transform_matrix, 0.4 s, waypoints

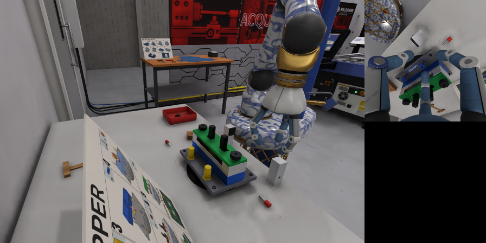R 446 253 137, 0 -1 -100, 100 3 0, 47, tips 0 -32 146, 27 16 147, -27 16 146. Base. Camera 899 411 394, -60 -67 -44, -75 66 2
matrix: -0.032 0.999 0.005 0.446 0.999 0.032 -0.005 0.253 -0.005 0.004 -1.000 0.137; gripper: 0.047; thumb: 0.000 -0.032 0.146; index: 0.027 0.016 0.147; middle: -0.027 0.016 0.146
base: 0.000 0.000 0.000

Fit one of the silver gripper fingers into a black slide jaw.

matrix: -0.174 0.985 0.000 0.419 0.985 0.174 -0.008 0.267 -0.008 -0.001 -1.000 0.104; thumb: 0.000 -0.031 0.146; index: 0.027 0.015 0.146
